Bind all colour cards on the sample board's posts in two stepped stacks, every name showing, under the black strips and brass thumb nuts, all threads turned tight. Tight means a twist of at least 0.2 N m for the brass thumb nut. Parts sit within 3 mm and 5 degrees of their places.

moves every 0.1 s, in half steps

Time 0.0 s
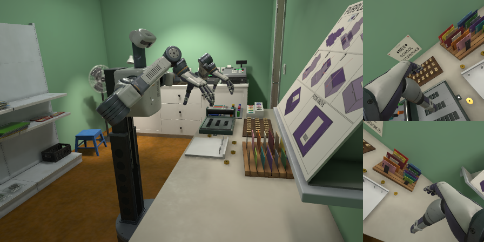C517 R517560502500600500596500473096t515488623i521606624m504606625r487607622l472604602e436555467 L562573621500600500404500526096t515512623i521394624m504394625r487393622l472396602e534561702

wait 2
Li501500500r500511501l500502501
Li502500500m501500500r500542494l502524507
Li502500500m502500500r502563467l506554496
Lr503551448l507561468
Ll505539455
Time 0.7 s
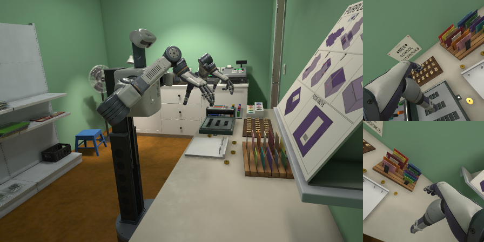C517 R517560502500600500596500473096t515488623i521606624m504606625r487607622l472604602e436555467 L562573621500600500404500526096t515512623i523395624m506394625r489457591l477450598e534561702

Ll501511465
Ll500499484
Lr500499495l500499494
R500494500 L500494500
R500480500e500482500 L500480500e500482500
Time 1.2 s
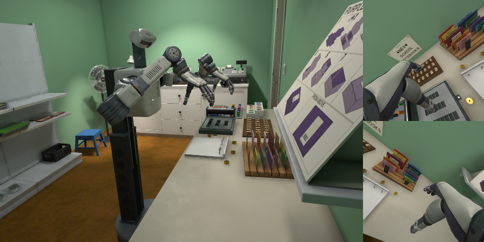C517 R517560502500600500596500473096t515488623i521606624m504606625r487607622l472604602e436555467 L562572621500600500404500526096t515512623i523394624m506394625r490460567l478461561e534560702

R500464500e500462500 L500462500e500462500
R500450500e502452501 L500450500e500452500
R497446501e504452500 L499448502e501452498
R500450500e504456500 L500450500e501454498
R500462500e496456500 L500462500e499456502
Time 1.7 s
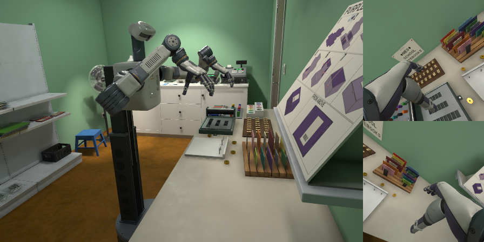C517 R517548502500600500596500473096t515488623i521606624m504606625r487607622l472604602e437544467 L562561621500600500404500526096t515512623i523394624m506394625r490460566l478461560e534549702

R503480499e491466499 L501478498e498470503
R500494500e493482500 L500494500
Re502500501
hold
hold
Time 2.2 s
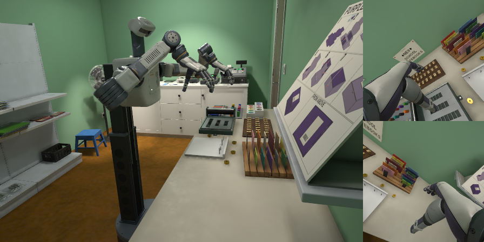C517 R517545502500600500596500474096t515488623i521606624m504606625r487607622l472604602e436540467 L562558621500600500404500526096t515512623i523394624m506394625r490460566l478461560e534546703

hold
B500499499
B500493492
B500482480
B500470466
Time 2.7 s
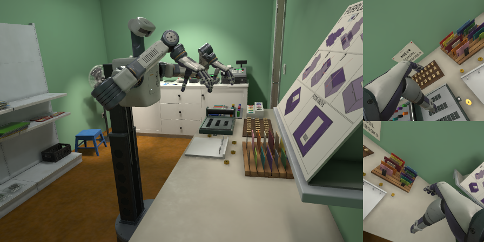C517 R514545499500600499596500471096t515488623i521606624m504606625r487607622l472604602e432540464 L562558616500600499404500529096t515512623i523394624m506394625r490460566l478461560e535546697

B501459454
B503450443
B505442435
B508436429
B512434427
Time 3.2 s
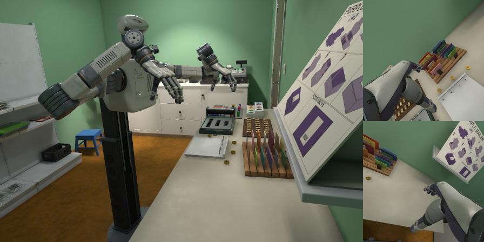C517 R482545456500600500588500452096t515488623i521606624m504606625r487607622l472604602e394540441 L553558561500600500412500548096t515512623i523394624m506394625r490460566l478461560e544546647

B516434425
B519436426
B522440429
B523447436
B521455443
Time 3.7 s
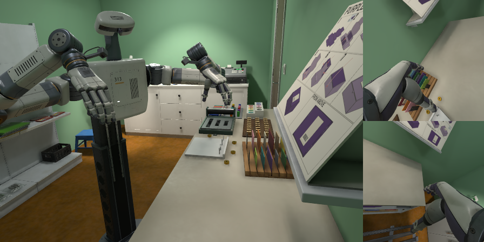C517 R438545411500600500572500431096t515488623i521606624m504606625r487607622l472604602e350540419 L533558494500600500428500569096t515512623i523394624m506394625r490460566l478461560e548546579

B518465455
B515475466
B510485479
hold
hold
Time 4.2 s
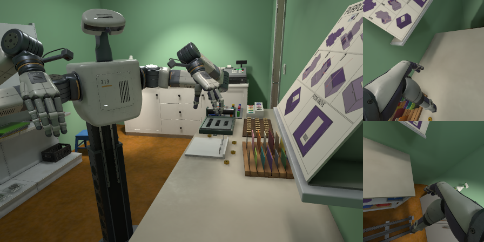C517 R419546395500600500564500423096t515488623i521606624m504606625r487607622l472604602e332540414 L523558467500600501436500577096t515512623i523394624m506394625r490460566l478461560e547546551

hold
hold
hold
hold
hold
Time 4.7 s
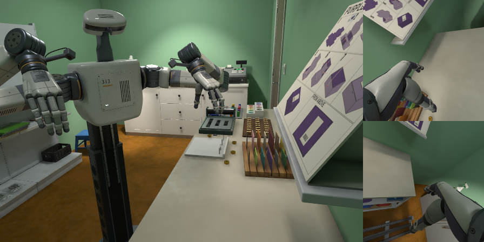C517 R419545397500600500564500423096t515488623i521606624m504606625r487607622l472604602e333540414 L523558469500600500436500576096t515512623i523394624m506394625r490460566l478461560e547546552

hold
hold
hold
L502502501t500499500i500501500m500501500
L512506510497498501500t500488501i500515501m500512500
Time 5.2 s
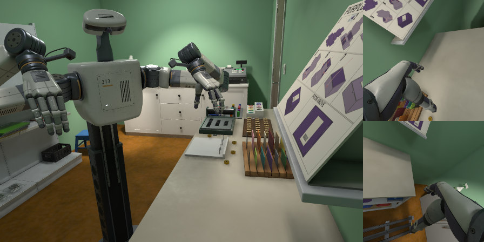C517 R419545397500600500564500423096t515488623i521606624m504606625r487607622l472604602e333540414 L523558469500600500436500576096t515512623i523395624m506394625r490460566l478461560e547546552

L524512525496494502500
L540518542493492503500t500486501i501513500m500512500
L549524553491490504500t500489500i501511500m500512500
L560528562490488505500t500487500i500512500m500512500
L562530566490486505500t500487500i500512500m500512500
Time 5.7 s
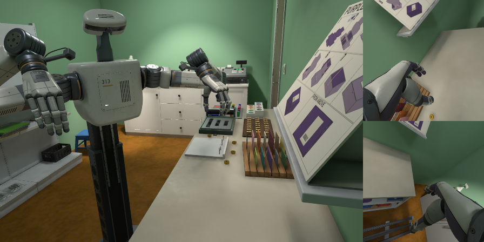C517 R420545397500600500564500423096t515488623i521606624m504606625r487607622l472604602e333540414 L534563479497600493430503571062t515492624i524417625m506414625r490460566l478461560e546548572

L566532568488486504500t500488500i500512500m500512500
L566532568488486504500t500490500i500512500m500512500
L569534570488486504500t500491500i500512500m500512500
L569532570488486504500t500491500i500511500m501512500
L567532569488486504500t500490500i500505500m501507500
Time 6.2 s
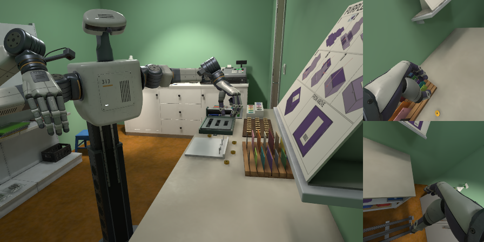C517 R419545397500600500564500423096t515488623i521606624m504606625r487607622l472604602e333540414 L551571497495598483422507562027t515476625i524436626m506433626r490460566l478461560e536541603

L567532569488486507500t500491500i500504500m500506500
L567534569488486507500t500496500
L569534570487486506500t500499499m500502499l500500499
L569534570488486504500t501492497i499505498m500505498r500500498l501499498e458456540
L569534570488486504500t500498500i500499500m500501500r500500499l501500500e464466530
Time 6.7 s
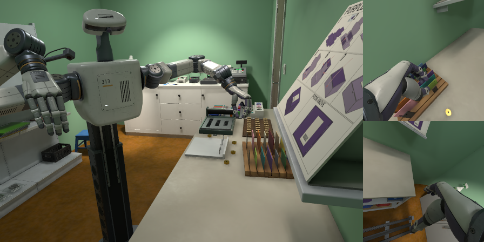C517 R419545397500600500564500423096t515488623i521606624m504606625r487607622l472604602e333540414 L568580514493596472414509551012t515467624i524441625m506439625r490460566l479461559e523526619

L569534570488484504500i500499500e472474522
L567534569488484504500r500500501l500500501e478478517
L567532569488486504500e486488510
L566534571488486504500
L567532569488486504500
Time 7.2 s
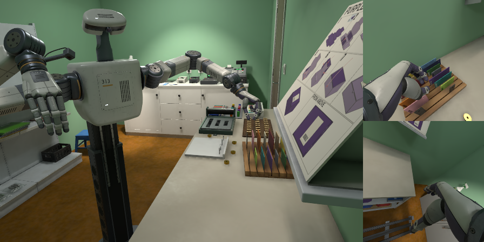C517 R419545397500600500564500423096t515488623i521606624m504606625r487607622l472604602e333540414 L585588532493592460408510539012t515467624i524440625m506440625r490460566l479461560e518522623

L566536571488486507500
L566534568490486505500
L567534569488486504500
L567534569488486504500
L566536568488486504500
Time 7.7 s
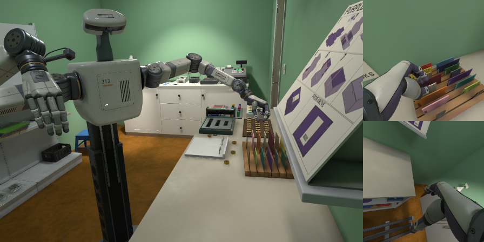C517 R419545397500600500564500423096t515488623i521606624m504606625r487607622l472604602e333540414 L602597550495586450404509526012t515467624i524440625m506440625r490460566l479461560e518527623

L561540560490486505500
L556548553491488504500
L545550538493490503500
L535552527493492503500
L520546510e520522480
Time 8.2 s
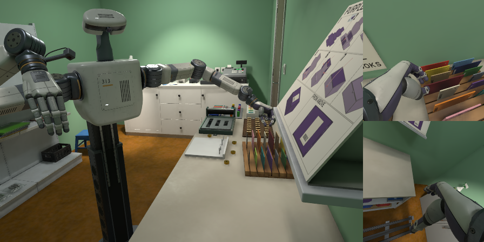C517 R420545397500600500564500423096t515488623i521606624m504606625r487607622l472604602e333540414 L615608561497582443401507516012t515467624i524440625m506440625r490460566l479461560e524536619

L508538498
L500522496
hold
hold
hold
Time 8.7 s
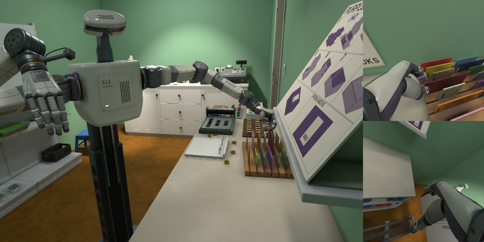C517 R419545397500600500564500423096t515488623i521606624m504606625r487607622l472604602e333541414 L616613561497582442401507515012t515467624i524440625m506440625r490460566l479461560e526539617

hold
hold
L500512493500498500500t500495500i500504500m500505500
L499520487
L500524481t500495500i500505500m500505500
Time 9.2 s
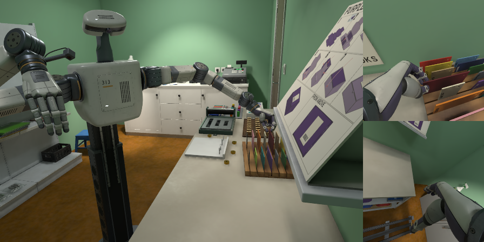C517 R419545397500600500564500423096t515488623i521606624m504606625r487607622l472604602e333541414 L616616560498582442401507514005t515463624i524443625m506444625r490460566l479461560e526540616

L500518486t500495500i500505500m500505500
Lt500495500i500505500m500505500
Lt500499500m500501500
L499502502t501491496i499503498m500504497r500500499l500500499
Lt502482492i498507496m499508495r500500497l500500497
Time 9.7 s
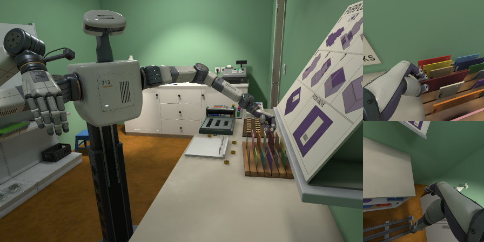C517 R419545397500600500564500423096t515488623i521606624m504606625r487607622l472604602e333541414 L616618558497582442401507514000t516461624i524446625m507446625r490460566l479461559e527541615

Lt502477489i497509495m499510494
Lt502479491r500500497l501500497
Lr500500497l501499497
L500484500i498510496r500500497
L500460500r500500497l500500498
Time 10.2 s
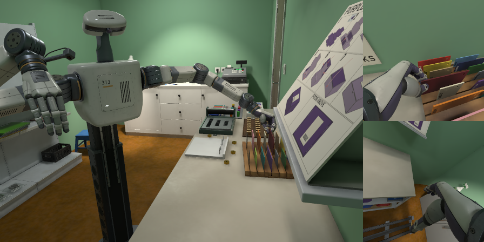C517 R420545397500600500564500423096t515488623i521606624m504606625r487607622l472604602e333541414 L616616558498582442401507514000t515459624i523446625m506447625r490460561l479460555e526541616

L500428500498500499500r500500497l500500498
L498400499
L496380502499500502500m499510495r500499498l500499498
L491374504500498504500e466494531
L468404513492486516500
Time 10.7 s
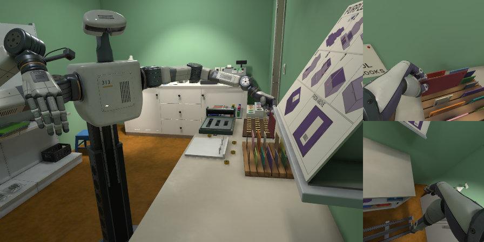C517 R419545397500600500564500423096t515488623i521606624m504606625r487607622l472604602e333541414 L615589559497581441401505513000t515459624i523446625m506447625r491459558l479459552e519539623

L435450527482472531500r499499499l500499499
L408500541475462543500
L397528543471458548500
L395544542472458551500r500499499
L393550541471458553500
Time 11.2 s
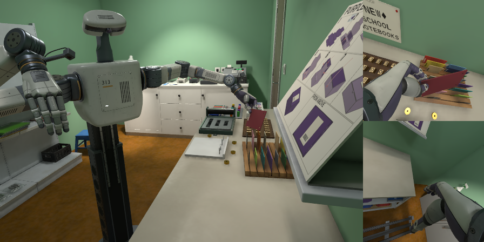C517 R419545397500600500564500423096t515488623i521606624m504606625r487607622l472604602e333541414 L590591568492564423408466482000t515459624i523446625m506447625r490458556l478458551e501536636

L396552540472460551500
L396552540472460551500
L393550541472460551500e423490524
L390550541472458551500e417494523
L390550541473458549500
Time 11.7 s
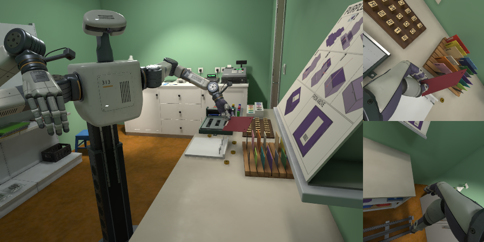C517 R420545397500600500564500423096t515488623i521606624m504606625r487607622l472604602e333541414 L563603577501540408442425467000t515459624i523446625m506447625r490458556l478458551e481532642

L391550540473460549500
L391552540473460549500
L390550539472460551500
L394548536473460549500
L396548536476462549500e442490498
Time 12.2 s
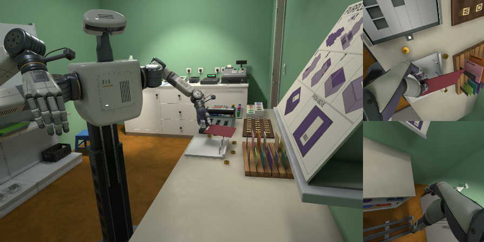C517 R419545397500600500564500423096t515488623i521606624m504606625r487607622l472604602e333541414 L536615587522521405491403476000t516459624i523446625m506447625r490458556l478458551e461531644

L414542530480468539500e469478497
L437530524486478529500e495472497
L465518513492488516500e501482498
L485508505e503492499
L497502501499498502500
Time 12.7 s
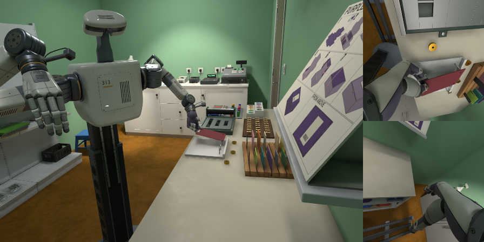C517 R420545397500600500564500423096t515488623i521606624m504606625r487607622l472604602e333541414 L525621591533518407512402486000t516459624i523446625m506447625r490458556l478458551e456527644

hold
hold
L500500500500502500500
Lt501480491
hold
hold
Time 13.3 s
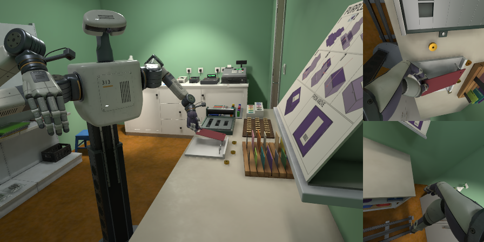C517 R420545397500600500564500423096t515488623i521606624m504606625r487607622l472604602e333541414 L525621591533518407512402486000t516459624i523446625m506447625r490458556l478458551e457527644

L500506500499498494500e497502501
L498512499498494489500e500506500
L497514501496492488500e497506501
L497512501496494491500e497508501
L499512502499496494500e497510501
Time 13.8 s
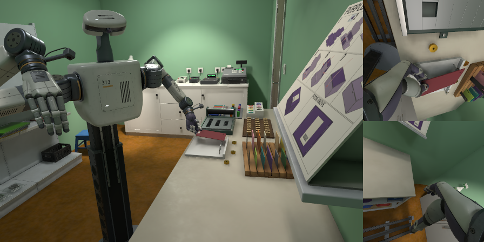C517 R419545397500600500564500423096t515488623i521606624m504606625r487607622l472604602e333541414 L525623591538513408505401488000t516459624i523446625m506447625r490458556l478458551e456528644

L500510500e504508500
L500508500
L500508500
L503510499503500507500
L503508499503500514500e533488500
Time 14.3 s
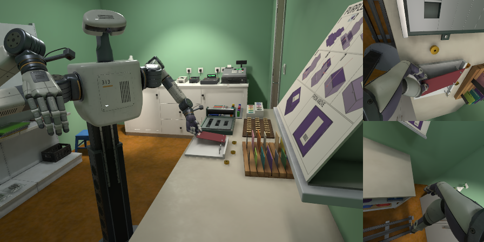C517 R419545397500600500564500423096t515488623i521606624m504606625r487607622l472604602e333541414 L525626591538515409508401487000t516459624i523446625m506447625r490458556l478458551e458529644

L504508498504500517500e536486499
L504506498505500515500e527488498
L501504498504500509500
hold
hold
Lt500480492
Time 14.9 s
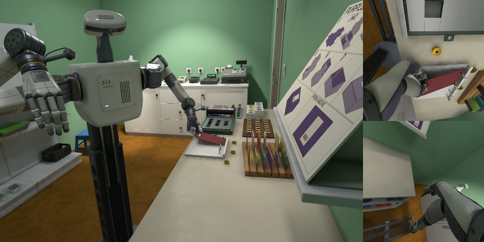C517 R419545397500600500564500423096t515488623i521606624m504606625r487607622l472604602e333541414 L526627591536520409516402485000t516459624i523446625m506447625r490458556l478458551e464527644

Lt500481492i498510496m499509495
Lt500491497i499505498m499504498
L500498500t501500500i500499500m500499500
L500496500t500502500i500497500m500498500
L500494500t500504500i500496500m500496500
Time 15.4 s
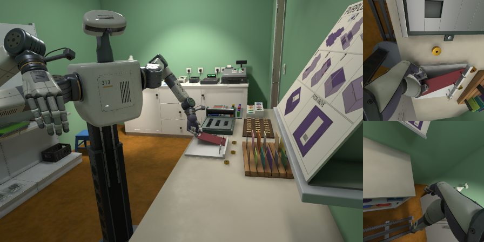C517 R419545397500600500564500423096t515488623i521606624m504606625r487607622l472604602e333541414 L526627591536520409516402485002t516461624i523444625m506445625r490458556l478458551e464526644

L499492502t500506500i500495500m500494500r500501502l500501502
L496492502r500501504l501502503
L488494507t500503500r500501503l500502505
L475496513i500499500r500501506l500500504
L465496521l500500503
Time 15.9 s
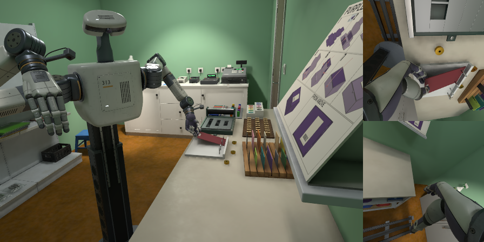C517 R420545397500600500564500423096t515488623i521606624m504606625r487607622l472604602e333541414 L522625593537520409516402485012t516466624i524439625m506439625r490459562l478460556e461525644

L461496525t499501500r500501504e469486497
L465492525r500500502l500500502e489474495
L473486523i500501500r500500502e502464494
L490472520501504506500e525450490
L505458515504512517500l501501501e547436485
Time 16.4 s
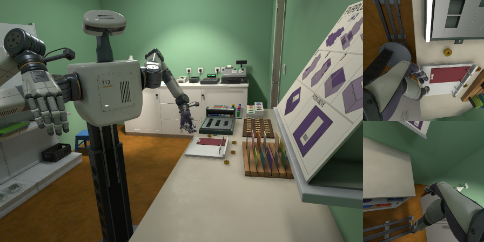C517 R419545397500600500564500423096t515488623i521606624m504606625r487607622l472604602e333541414 L516621598534521409518403484013t515467624i524439625m506439625r490460566l478460559e459517642

L539442499511524512500e557438482
L580432482518534495500e558446480
L611434467519540474500e551476487
L627444458520542461500e545504496
L635460456519542452500e552520500
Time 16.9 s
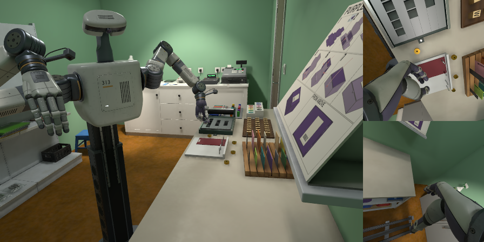C517 R420545397500600500564500423096t515488623i521606624m504606625r487607622l472604602e333541414 L539606592509535407496406465013t515467624i524439625m506439625r490460566l479461559e473507638

L639472454519542448500
L643484451517544447500
L642492449520544446500
L641496450520544446500
L639498449520542446500
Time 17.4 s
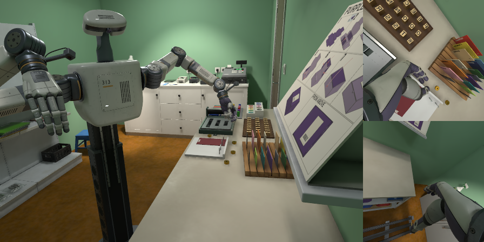C517 R420545397500600500564500423096t515488623i521606624m504606625r487607622l472604602e333541414 L574603580492550414442428463013t515467624i524439625m506439625r490460566l479461559e493516636

L639498449518542445500
L639500449520544446500
L641500450520544446500
L639500449520544446500
L638500451521542445500
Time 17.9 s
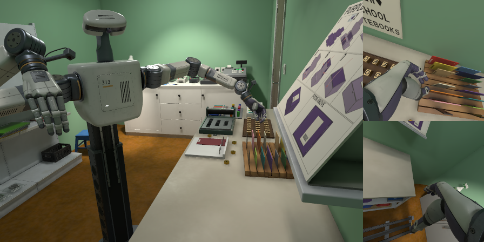C517 R420545397500600500564500423096t515488623i521606624m504606625r487607622l472604602e333541414 L609603568488569428406469485013t515467624i524439625m506439625r490460566l479461559e516532626

L638502451521544445500
L626510452520540451500
L611520452516534456500
L585532460514526464500
L549546472510514478500
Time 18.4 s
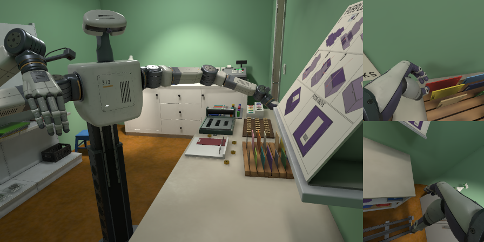C517 R420545396500600500564500423096t515488623i521606624m504606625r487607622l472604602e333541414 L637608556496581441401505514013t515467624i524439625m506439625r490460566l479461559e537543600

L518548483504506490500
L503532495
L500510500
hold
hold
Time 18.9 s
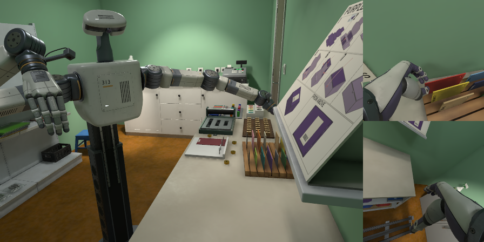C517 R419545397500600500564500423096t515488623i521606624m504606625r487607622l472604602e333541414 L638613555497581442401507515013t515467624i524439625m506439625r490460566l479461559e539549594

hold
hold
L500518488t500499500i500502500m500502500
L500532478t500496500i500505500m500505500
L499528480
Lt500496500i500505500m500505500
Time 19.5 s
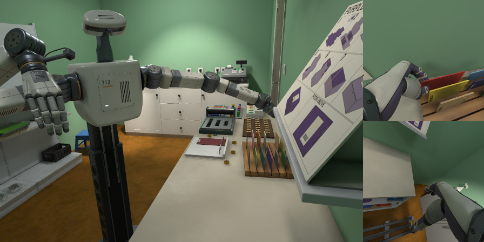C517 R419545397500600500564500423096t515488623i521606624m504606625r487607622l472604602e333541414 L638617552497581442401507515008t515465624i524442625m506442625r490460566l479461559e540552592

L500500500t500496500i500505500m500505500
Li500505500m500505500
Lt500499500i500503500m500502500
Lt501492497i499503498m500503498r500500499l500500499
Lt502483493i498506496m499506495r500500497l500500497
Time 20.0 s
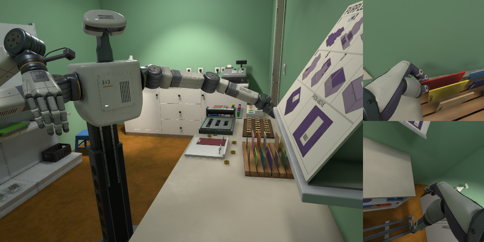C517 R419545397500600500564500423096t515488623i521606624m504606625r487607622l472604602e333541414 L638618552497581442401507515000t515463624i524448626m507447626r490460566l479461559e540552592

L500496500t503477490i497509495m499509494l501500497
L499474502t503480492r500500497
L499446502i498511496m499510495r500500497l501499498e487478532
L500412500l500500498
L499388502r500500497l500500498
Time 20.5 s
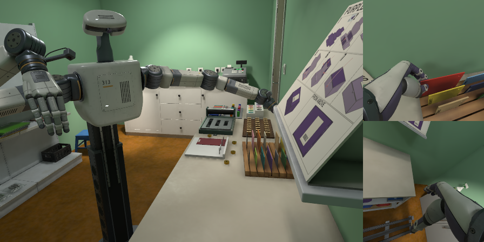C517 R420545397500600500564500423096t515488623i521606624m504606625r487607622l472604602e333541414 L638608552497582442401507515000t515460623i524448625m506447624r490460561l479460555e538548597

L493374503498496503500t502481492i497510496r500500497l500500498
L479378508495492508500
L440420523488480523500r500499498l500499498
L400470541478468538500
L375510551473460549500
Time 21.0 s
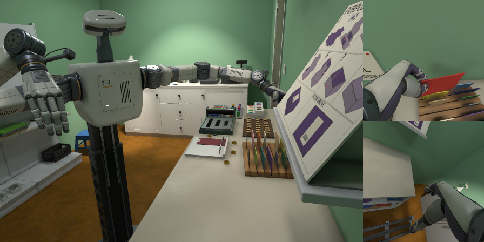C517 R420545396500600500564500423096t515488623i521606624m504606625r487607622l472604602e333541414 L627585556494576435400493501000t515460623i524447625m506447624r491459558l479460552e527536615

L369530552471458553500r499499499l500499499
L369542549471458553500e415458569
L369544549471456553500e413462561
L370544547471456553500r500499499
L366544550470456554500
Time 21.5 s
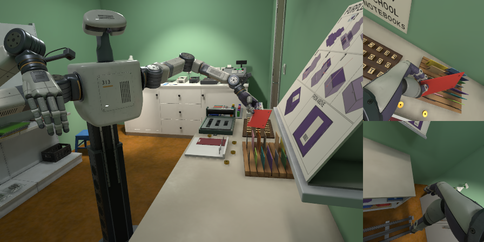C517 R420545397500600500564500423096t515488623i521606624m504606625r487607622l472604602e333541414 L593593567494554416419448473000t515460623i524447625m506447624r490458557l478459551e505524632

L366542550471458553500
L368542551473458554500
L366544550473458554500
L367546548471458553500e403500528
L371552546472460551500e406512525
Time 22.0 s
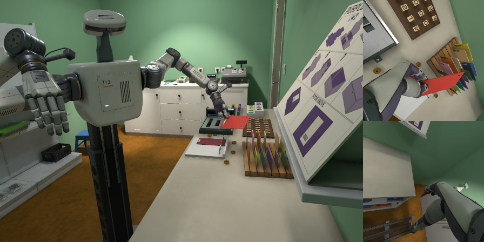C517 R419545397500600500564500423096t515488623i521606624m504606625r487607622l472604602e333541414 L560602579509531405463413468000t515460623i524447625m506447624r490458556l478459551e482518640

L371562546473460549500
L380570542475462546500
L391574540477466543500
L418562528484476532500
L445546519490484522500
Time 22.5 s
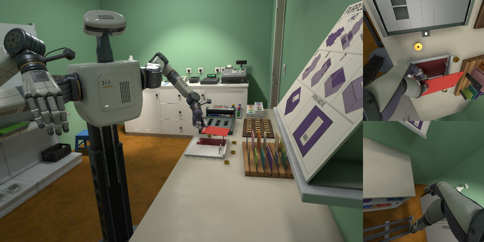C517 R419545397500600500564500423096t515488623i521606624m504606625r487607622l472604602e333541414 L532618589530518406507402483000t515460623i524447625m506447624r490458556l478459551e464524643

L476524508495492511500
L491510504
hold
Lm499509496r500499499
hold
